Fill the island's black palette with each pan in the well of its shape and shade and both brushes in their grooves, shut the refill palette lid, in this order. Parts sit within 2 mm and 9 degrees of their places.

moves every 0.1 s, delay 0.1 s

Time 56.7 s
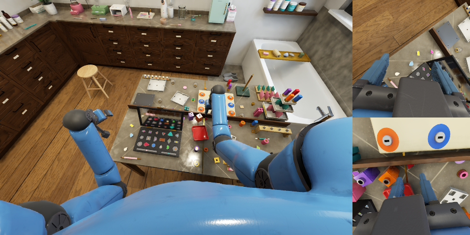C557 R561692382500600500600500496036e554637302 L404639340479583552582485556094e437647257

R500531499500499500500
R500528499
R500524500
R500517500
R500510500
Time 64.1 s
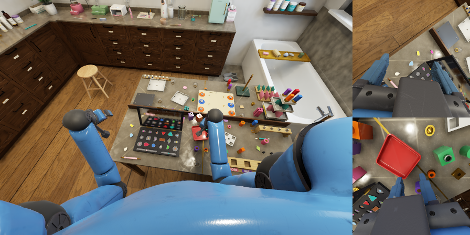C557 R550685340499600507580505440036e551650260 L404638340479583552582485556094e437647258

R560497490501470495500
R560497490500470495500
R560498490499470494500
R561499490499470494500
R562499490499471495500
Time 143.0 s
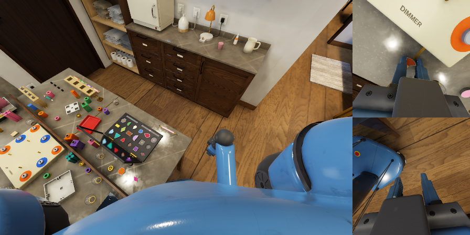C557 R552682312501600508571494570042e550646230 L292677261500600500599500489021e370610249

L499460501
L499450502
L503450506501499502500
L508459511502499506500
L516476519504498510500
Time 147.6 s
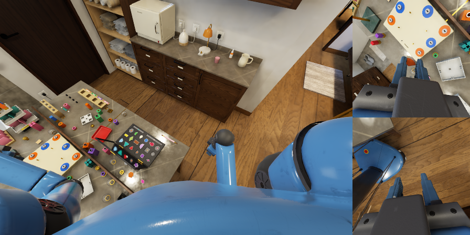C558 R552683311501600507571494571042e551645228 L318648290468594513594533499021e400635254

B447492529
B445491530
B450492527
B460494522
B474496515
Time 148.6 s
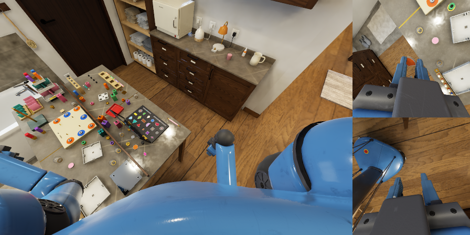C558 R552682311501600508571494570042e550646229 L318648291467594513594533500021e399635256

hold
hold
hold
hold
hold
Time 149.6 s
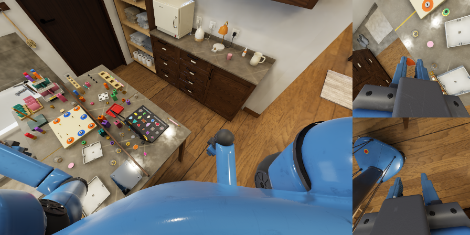C557 R552682312501600508571494570042e551646230 L324649298468594513595532503021e403637260

L544508545505489497500
L546507543506488497500
L547504541507487498500
L548503540508485497500
L548502540509485496500
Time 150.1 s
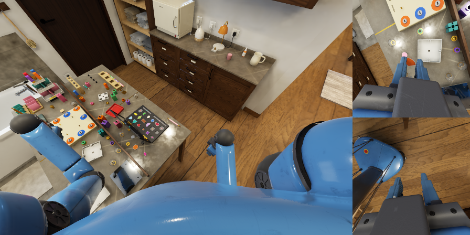C558 R552682311501600508571494570042e550646230 L349653321469594515593527527021e416640265

L549502540509484495500
L549502540509484493500
L548503540508484492500
L548504539508483491500
L549505538506482490500
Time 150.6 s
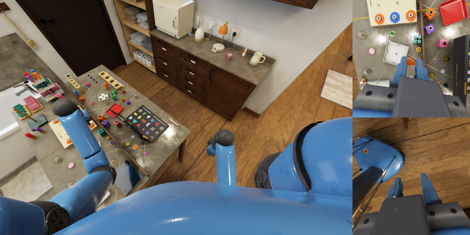C557 R552682311501600508571494570042e550646230 L376655344473594520581511557021e425641272

L550507537504483489500
L550509536502483488500
L550513534499483488500
L549519530495483489500
L548525524492483490500
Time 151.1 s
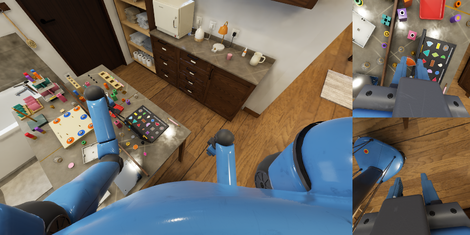C557 R552682312501600508571494570042e550646230 L404660364485597518558494581021e432636284

L545534516492484492500
L541543508493485493500
L536549502496486494500
L531552497498487496500
L525555492499489497500
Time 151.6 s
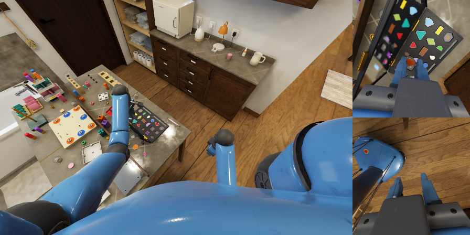C558 R552682311501600508571494570042e550646230 L428680371497600502531500595021e439632291

L518553489500491497500
L512541490501494498500
L508528493501497499500
L504513497
L501504499
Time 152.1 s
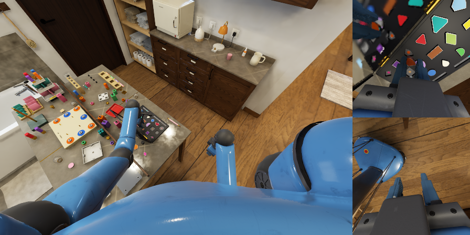C557 R552682311501600508571494570042e550646230 L438705367500600500517500599021e442635288

hold
hold
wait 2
L500505498
L500511497
L500516497
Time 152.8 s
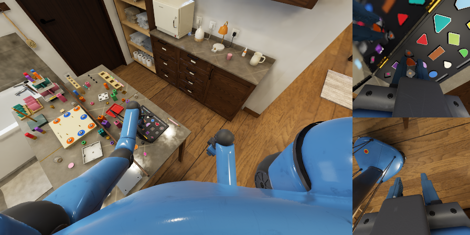C557 R552682311501600508571494570042e550646230 L438707366501600501517499599021e442635287

L500518498
L500515499
L500510500
hold
L500501500
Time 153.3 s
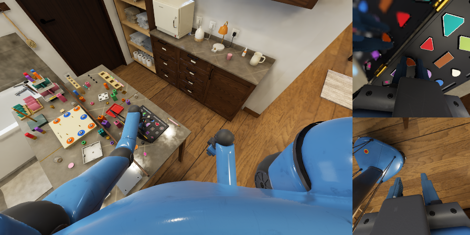C557 R552682311501600508571494570042e550646230 L439715365501600500517500599022e442634288

hold
hold
L500500500500499500510
L500500500500499500505
hold
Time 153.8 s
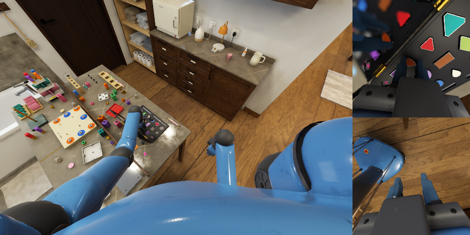C557 R552682311501600508571494570042e550646230 L439715366501600501516499599021e442634288

hold
hold
hold
hold
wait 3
L500487500
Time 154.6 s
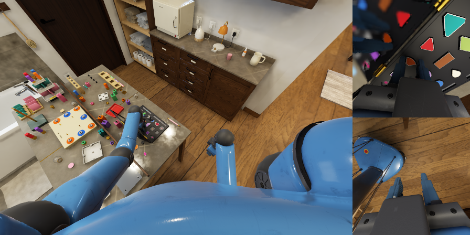C557 R552682311501600508571494570042e550646230 L439715366501600501516499599026e442634288

L499472500
L497455501
L493443503499500500524
L483440508
L473443514
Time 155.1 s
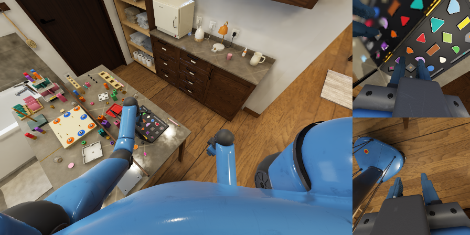C557 R552682312501600508571494570042e550646230 L436693367501600501516499599027e441636286

L466447517500500500500
L461450517501500501500
L455456511503500501500
L450463503505500502500
L447477488506500503500
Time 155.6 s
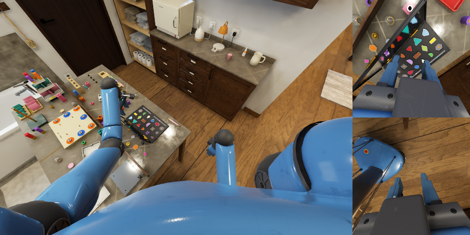C558 R552682311501600508571494570042e550646230 L415666374500600504516496599050e433628296

L444490476506500503500
L446503466
L450512461500499501500
L454519459497499501500
L456522458495500500500
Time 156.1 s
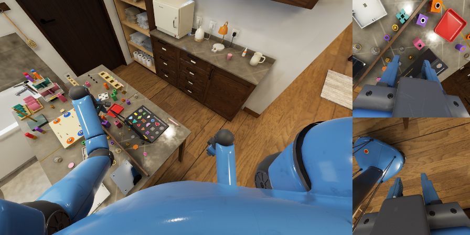C557 R552682312501600508571494570042e550646230 L386666359496599510516491598050e422632287

L458523457495500498500
L458523456495499497500
L458523456495499498500
L457524456497500499500
L457523456
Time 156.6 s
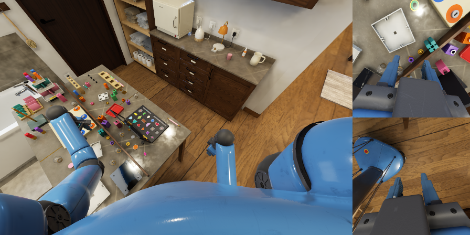C557 R552682311500600508571494570042e550646230 L362679335500600501515499599050e414635276

L458523456
L458523457
L458524457
L459527458
L462531462
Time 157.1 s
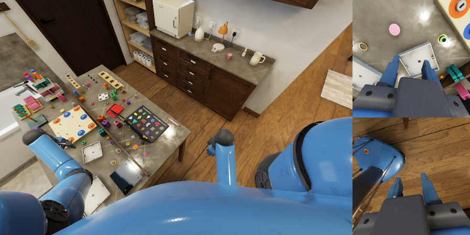C557 R552682312500600508571494570042e550646230 L338692311501600501515499599050e405635266

L472538473499499501500
L484542485
L494538494
L499530499
L500520501
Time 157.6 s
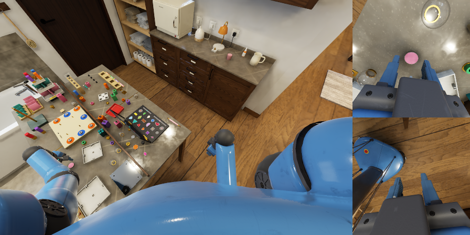C557 R552682312501600508571494570042e550646230 L328713300501600500515500599050e395630264

L501511501
L500504501
hold
hold
L500500500500500500479
hold
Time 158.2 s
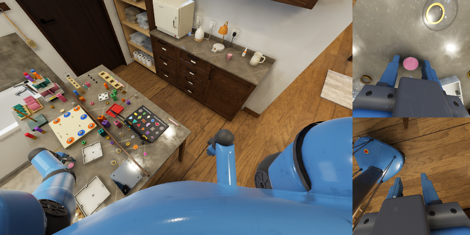C557 R552682312501600508571494570042e550646230 L328718300500600500515500599050e393628266

hold
hold
hold
hold
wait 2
L500487500
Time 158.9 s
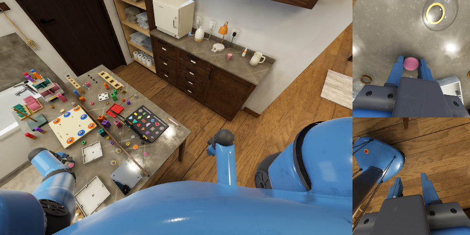C557 R552682312501600508571494570042e550646230 L327718300500600500515500599033e393628266

L500473501
L500457501
L504447503
L517451512
L532462522500500499500
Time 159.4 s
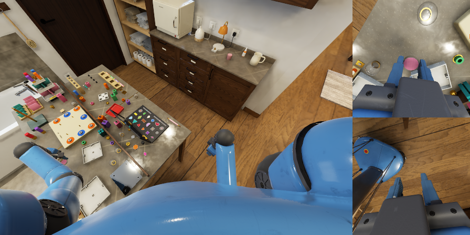C557 R552682312501600508571494570042e550646230 L329697302499600500514500599033e398633263

L544471529
L550476532
L553480533501500500500
L553482534502500501500
L553482534504500502500
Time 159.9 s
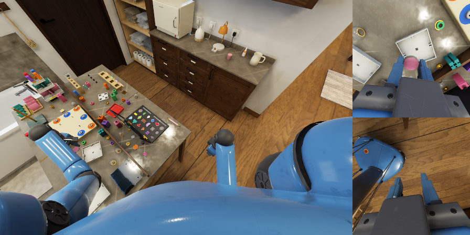C558 R552682311501600508571494570042e550646230 L354683317499600501514499599033e412639265

L553481533506500504500
L553481532507500504500
L553480532508500504500
L553479532509501503500
L552478531510501501500
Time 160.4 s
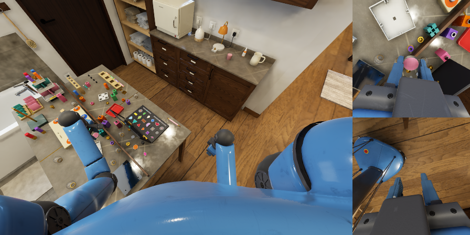C557 R552682312501600508571494570042e550646230 L383672335491599514515488598033e427644265

L552478530509500500500
L553478531508500499500
L554483530506501497500
L556490529504501496500
L558500527500501495500
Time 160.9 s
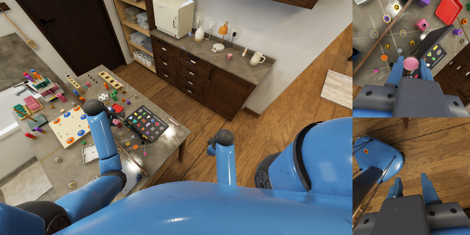C557 R552682312501600508571494570042e550646230 L412661351492596527515474595033e435644268

L557511524495501495500
L554521519490500495500
L550531515487500496500
L545538511486500498500
L542542508487500498500
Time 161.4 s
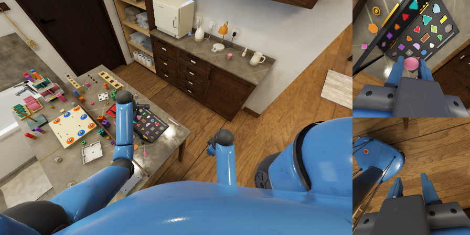C557 R552682311501600508571494570042e550646230 L442672362499599512514488598033e443640278

L542545507491500499500
L542547507496500500500
L541546507
L538544507
L529534506
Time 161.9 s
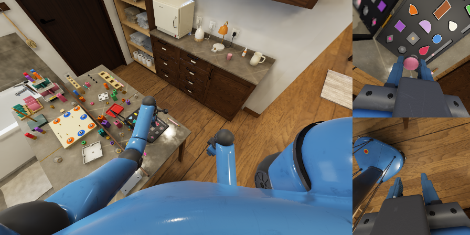C557 R552682311501600508571494570042e550646230 L465697366500600500514500599033e452635286

L519523504
L509512502500500499500
hold
hold
hold
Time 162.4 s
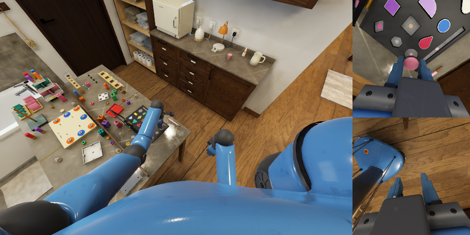C557 R552682311501600508571494570042e550646230 L473706367500600500514500599033e456632290

L500500500
hold
L500503500
L500508500
L500513500
L500518500
